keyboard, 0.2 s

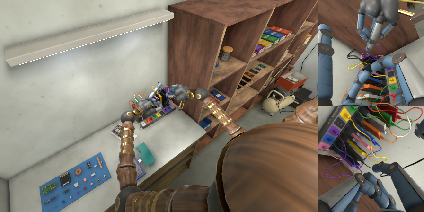R 57 765 824, -66 48 57, -24 -86 45, 0, tips 0 33 116, 17 0 179, 0 -8 151, -18 1 179. L -32 747 727, 57 31 76, 80 0 -60, 10, tips 0 14 161, 129 0 171, 0 -16 161, -128 0 172. Base. Camera 1020, -2 74 67, 100 3 0

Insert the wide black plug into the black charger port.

R> d13 r22 s38 k3 q3 j4 L> d26 f12 w19 e1 x10
